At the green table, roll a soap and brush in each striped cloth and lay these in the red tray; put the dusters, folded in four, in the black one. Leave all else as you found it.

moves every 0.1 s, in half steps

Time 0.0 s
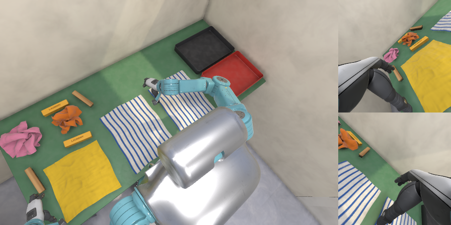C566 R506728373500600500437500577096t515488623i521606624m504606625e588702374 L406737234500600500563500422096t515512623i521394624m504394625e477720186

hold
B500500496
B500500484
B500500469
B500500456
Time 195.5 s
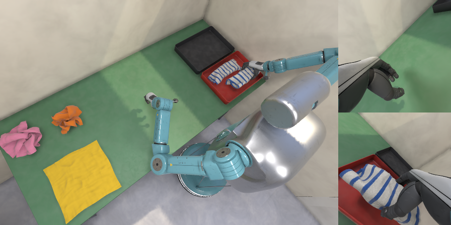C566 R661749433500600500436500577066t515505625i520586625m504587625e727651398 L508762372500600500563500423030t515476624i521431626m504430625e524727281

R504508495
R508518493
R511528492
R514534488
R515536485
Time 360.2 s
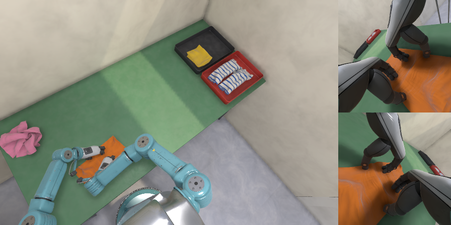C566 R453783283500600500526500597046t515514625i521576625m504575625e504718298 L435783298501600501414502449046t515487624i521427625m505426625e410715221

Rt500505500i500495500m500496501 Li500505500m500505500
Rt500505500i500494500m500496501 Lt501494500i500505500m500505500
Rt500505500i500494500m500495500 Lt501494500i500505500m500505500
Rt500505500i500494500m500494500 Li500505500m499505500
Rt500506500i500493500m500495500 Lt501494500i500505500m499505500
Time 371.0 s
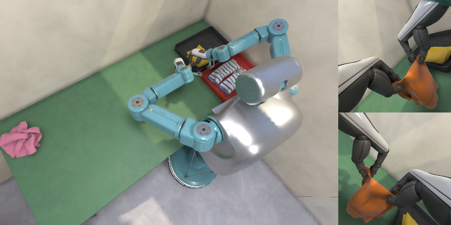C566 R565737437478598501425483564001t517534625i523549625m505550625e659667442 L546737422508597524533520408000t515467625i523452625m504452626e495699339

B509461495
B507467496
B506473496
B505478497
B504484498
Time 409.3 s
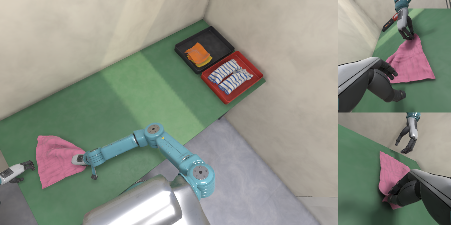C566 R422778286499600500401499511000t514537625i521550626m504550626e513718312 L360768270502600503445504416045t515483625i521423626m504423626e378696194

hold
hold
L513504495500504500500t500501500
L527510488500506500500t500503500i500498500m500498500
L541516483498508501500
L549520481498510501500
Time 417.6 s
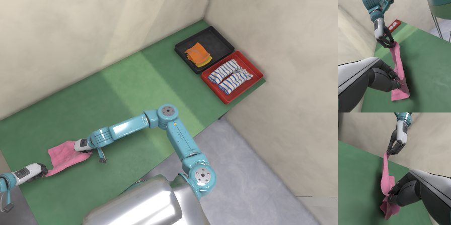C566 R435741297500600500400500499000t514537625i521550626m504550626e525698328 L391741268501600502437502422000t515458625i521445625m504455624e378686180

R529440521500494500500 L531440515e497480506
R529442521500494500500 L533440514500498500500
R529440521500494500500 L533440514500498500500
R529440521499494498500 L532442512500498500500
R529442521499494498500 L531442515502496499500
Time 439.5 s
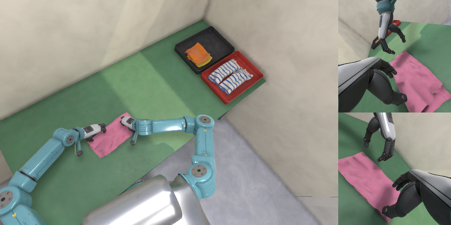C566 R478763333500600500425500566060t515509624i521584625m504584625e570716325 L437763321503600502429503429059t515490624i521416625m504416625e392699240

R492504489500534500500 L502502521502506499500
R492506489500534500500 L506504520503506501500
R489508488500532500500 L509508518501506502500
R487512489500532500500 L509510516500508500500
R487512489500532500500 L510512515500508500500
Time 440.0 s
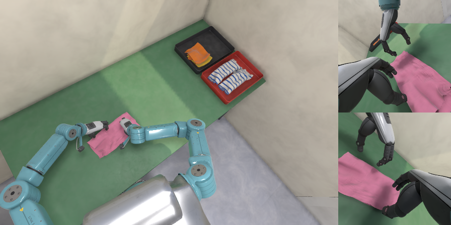C566 R475765330499600500449500586060t515509624i521584625m504584625e561723322 L439765326503600502425503434059t515490624i521416625m504416625e397701245

R487512489500532500500 L511512517500506500500
R486512487502532499500 L511512517498506501500
R487512489501534497500e454518486 L509512516499506503500
R485512490500534500500e454516486 L509512516501506502500
R485512490500532500500 L509512518500508500500
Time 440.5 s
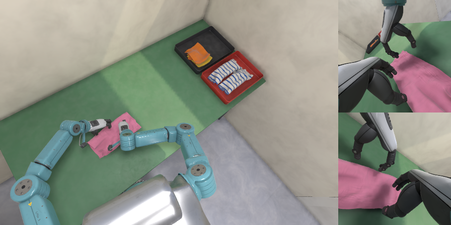C566 R471768327500600500478500598060t515509624i521584625m504584625e550728318 L442768331502600502421503439059t515490624i521416625m504416625e403704250

R487512489500532500500 L511512517500508500500
R487512489500534500500 L511512517500506500500
R486512487500534500500 L510512515500506500500
R485512490500532500500 L510512515500508500500
R485512490500532500500 L511512517501508502500
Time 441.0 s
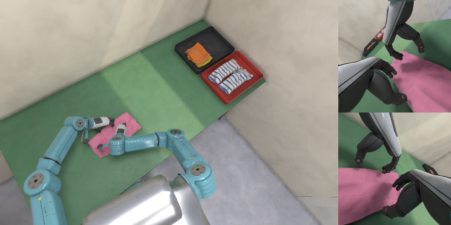C566 R467771325500600500509500600060t515509624i521584625m504584625e538733312 L445771335502600501417503445059t515490624i521416625m504416625e411706255

R486512487500532500500e456486499 L511512517501506502500
R484512488500532500500e453450530 L510512515500506500500
R487510493500528500500e457444534 L509510513500506500500
R493508495500524500500e465462519 L508508511500504500500
R497504495500516500500e479480507 L504506507
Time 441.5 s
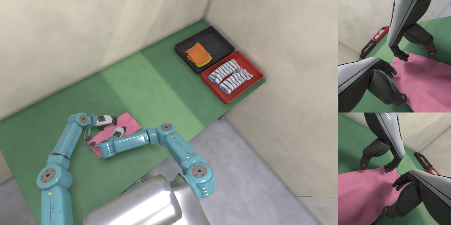C566 R464774322499600500534500594060t515509624i521584625m504584625e527725315 L447774338502600501414502449059t515490624i521416625m504416625e419707260

L502502504
hold
hold
R498510501 L498510501
R496520502 L498520501
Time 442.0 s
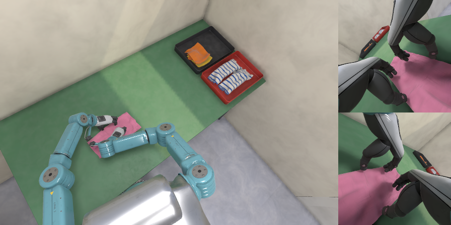C566 R464776322500600500535500594060t515509624i521584625m504584625e526724315 L447776339502600501414502449059t515490624i521416625m504416625e421707261

R497530504 L498530501
R497534504 L498534501
R498532501 L499532503
R498524501 L501524502
R500516500 L502518499
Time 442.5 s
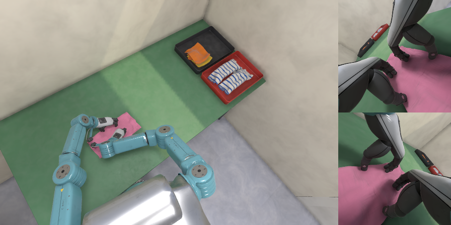C566 R464783323500600500535500594060t515509624i521584625m504584625e526726313 L447783339502600501414503448059t515490624i521416625m504416625e431709264

R500512500 L499512498
hold
L499508498500502500500
Lt501500500
Rt500500501
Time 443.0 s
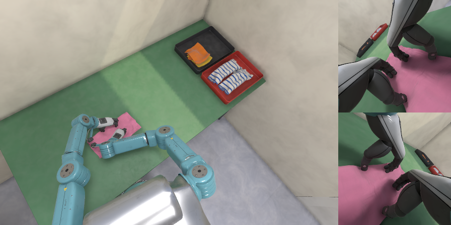C566 R464783323499600500535500594060t515509624i521584625m504584625e526727313 L447783339501600501414502449060t515491624i521416625m504416625e435709265

Rt500504500i500497500m500497500 Lt501495500i500503500m500503500
Rt500506500i500495500m500495500 Lt500494500i500505500m500505500
Rt500505500 Li500505500
Rt500505500i500495500m500495500 Li500505500m500505500
Rt500505500i500495500m500495500 Lt500494500i500505500m500505500
R503506501499500498500i500495500m500495500 Li500505500m500505500
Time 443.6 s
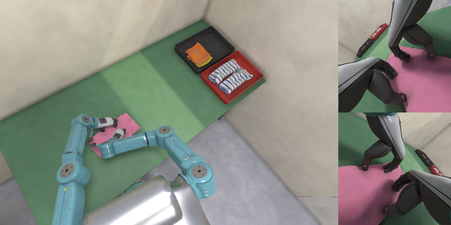C566 R463783322499600500535500594052t515512624i521579625m504580625e526727313 L447783339501600501414502449053t515489624i521421625m504421625e435709265

Ri500495500m500495500 Lt501500500i500505500m500505500
Rt500504500i500495500m500495500 Li500505500m500505500
Rt500505500i500495500m500495500 Li500505500m500505500
Ri500494500m500495500 Li500505500m500505500
Rt501505500i500494500m500495500 Li499505500m500505500
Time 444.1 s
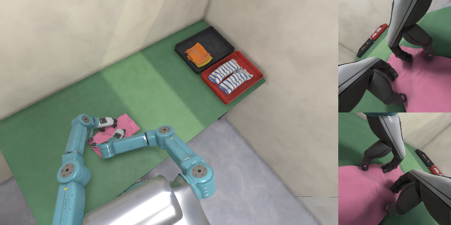C566 R463783323499600500535500594041t515516624i521573626m504572625e526727313 L448783339501600501414502449046t515490624i522428625m504429625e435709265

Rt501505500i500494500m500495500 Li499505500m500505500
Ri500493499m500495500 Li499506500m500505500
Rt500505500i499493499m500495500 Li500506500m500505500
Rt500505500i499493499m500495500 Li500506500m500505500
Rt500505500i500495500m500495500 Li500507500m500505500
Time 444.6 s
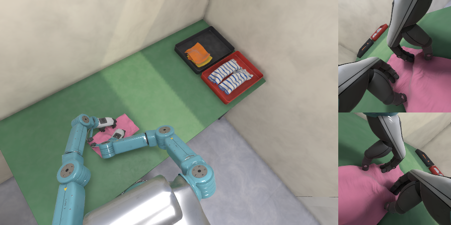C566 R463783322499600500535500594030t515520624i521565625m504565625e526727313 L448783339502600501414502449039t514490624i521435626m504436625e435709265

Rt500506500i500496500m500495500 Li500507500m500505500
Rt500506500i500496500m500495500 Li500507499m500505500
Rt500507500i500495500m500495500 Li500508499m500505500
Rt500507500m500495500 Li500508499m500505500
Rt500507500i500495500m500494500 Lm500505500
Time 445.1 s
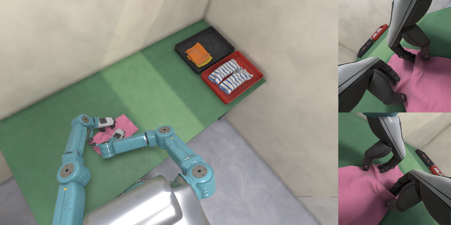C566 R463783322499600500535501594018t515526625i521559625m504560626e526727313 L448783339502600502414503449031t515490624i522443626m504444625e435709265

Rt500508499i500495500m500494499 Li500507500m500505500
R503508501t500508499i500495500m500494499 Li499507500m500505500
Rt500508499i500494500m500494499 Li499508499m500505500
Rt500502500i500494500m500494500 Li499507498m500505500
Ri500493499m500499500 Lt501489500i499506498m500501499
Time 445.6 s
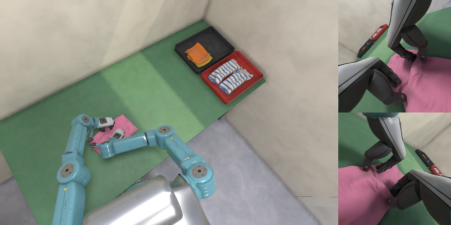C566 R463783323499600500535500594007t515531625i521553626m504554626e526727313 L448783339502600501414503449023t515489624i521451625m504451625e435709265

Rt501506499i499496499m500498499 Lt501482499i499508497m500503498
Rt501513497i499493498m500496498 Lt501477497i499510496m500504497
Rt502519494i498490496m500494497 Lt501480497i499509496m500505498
Rt502519494i499489495m500493497 Lt501485497m500505499
Ri499489495
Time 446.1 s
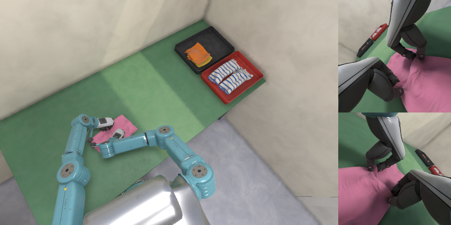C566 R463783323499600500535500594001t515535624i521550625m504552625e526727313 L447783339502600501414502449002t515474623i519458623m504456623e435709265

Lt501487497
Lt501486497
hold
Lt501486497
Lm501502499
hold
R503506501
R503500501 L498498501e477504492
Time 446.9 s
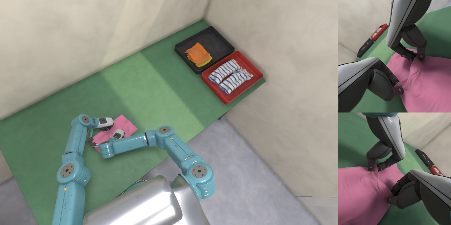C566 R463783323499600500535500594001t515535624i522550626m504552625e526727313 L447783339502600501414502449002t515474623i518457623m505456624e435709265

R503490501 L498490501t501486497
R503478501 L496478500
R500470500 L497468499
R500466500e498484513 L499466498
R500468500 L500468500
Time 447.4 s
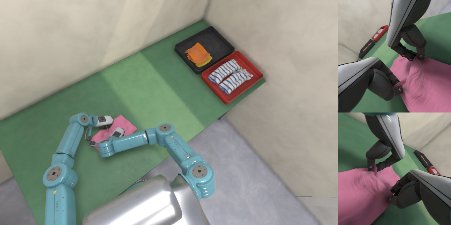C566 R464776323500600500535500594000t515536624i522551626m504551625e526725315 L447777339502600501414502449001t515472623i518456623m505457624e424708262

R500474500 L500472500
R499480498 L500478500
R502488499
L500498500
L500500500
hold
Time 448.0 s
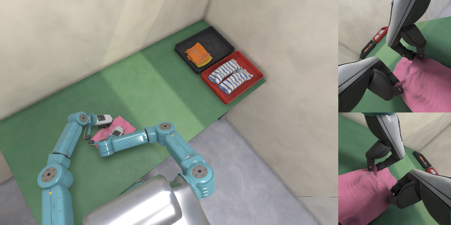C566 R464773323500600500535500594000t515536624i522551626m504551625e526723316 L447773339502600501414502449001t515472623i518456623m505457624e420706261

hold
R501486497502502504500e496472518 L499484498496498497500
R501468497503504505500e492448532 L498468496494498494500
R503450496507506508500e491432539 L495450496492498493500
R504442495507506510500e490426537 L494442494491496491500
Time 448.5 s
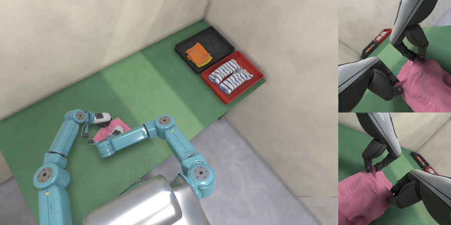C566 R464767322496600503537499593000t515536624i522551626m504551625e524714321 L447767338505600498415503448001t515472623i518456623m505457624e418704261

R506436494507508510500e490422533 L495436491490496490500
R506436494505508509500e489424526 L497436490489496488500
R504438495505504509500e493432520 L495440491490494490500
R503444496507500508500e497440515 L494444489493492490500
R502454499505490504500e500444513 L491454487496484493500
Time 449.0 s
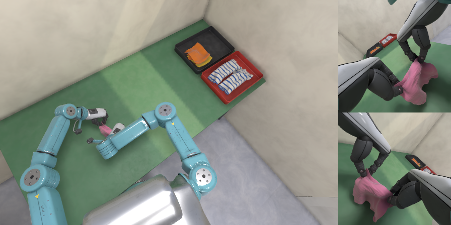C566 R465749321487599510540496591000t515536624i522551626m504551625e522695328 L446749335516598490419507442001t515472623i518456623m505457624e411697259

R499466503503480501500e508444514 L491468482497476495500
R498474505504472498500e512442514 L488476482501472497500
R498478505504470498500e516444512 L488478482504468498500
R498480505502468499500e519456510 L489480479504468498500
R498480505502468499500 L489480479503468496500e454476457
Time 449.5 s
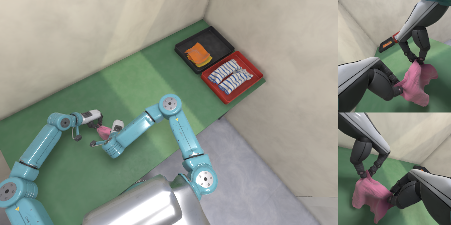C566 R464742322485598509515493599000t515536624i522550626m504551625e526681331 L443742330520598496438509422001t514472623i518456623m505457624e397694248

R499480507504468498500 L490482481503468496500
R498480508504466500500 L490480481504468498500
R498480508504466500500 L490480481504468498500
R498480508504468500500 L490482481504466498500
R494486510503468501500 L491486482502466499500
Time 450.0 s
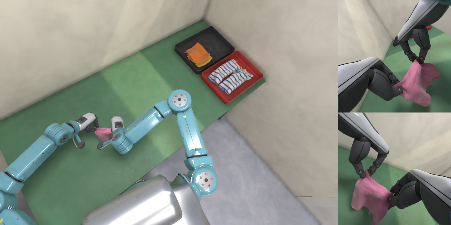C566 R464737324483598508484489598000t516536624i522550625m504551625e534675334 L440737325521598506465513407001t514472623i518456623m505457624e388686238

R492490511503468501500 L494490485502468499500
R491492514503468501500 L497492486503468501500
R491494516503468501500 L497496486503468501500
R491494516503468501500 L496494488503466501500e494502489
R490494515503468501500 L497496490503466501500e497506495
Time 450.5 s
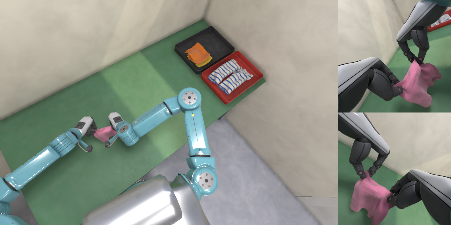C566 R461735328481598505456487589000t516536624i522550625m504551625e544673336 L439735322517597515494516401001t514472623i518456623m505457624e385684233

R490496515504466503500 L499496489503466501500e499510498
R488496516504466503500 L498496488503466501500
R489494517503468501500 L496494488503468501500
R490494515503470501500 L499494489503468501500
R491496512503474501500 L500496491503472501500
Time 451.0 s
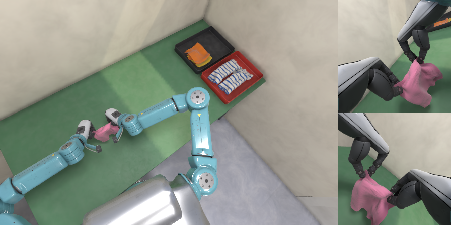C566 R458734332479598502432484571000t516536624i522550625m504551625e552672336 L438734319511597522523519405001t514472623i518456623m505457624e385687234

R494498510501480502500 L499496494503480501500
R497498506501488502500 L498498496503490501500
hold
hold
hold
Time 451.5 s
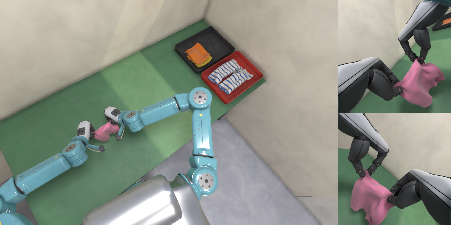C566 R457734333478598501427483566000t516536624i522550625m504551625e554672336 L438734319509597524530520407001t514472623i518456623m505457624e386688235

hold
hold
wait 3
B500498500
B501494500
B503487500
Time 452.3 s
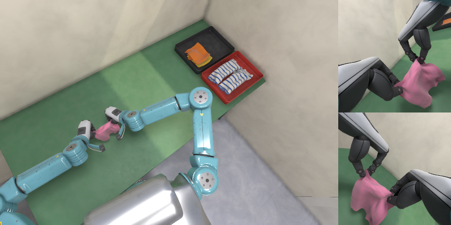C566 R458734333478598501427483566000t516536624i522550625m504551625e555672337 L438734319509597524530520407001t514472623i518456623m505457624e387688235

B505481500
B506475500
B507469500
B508463500
B509458500
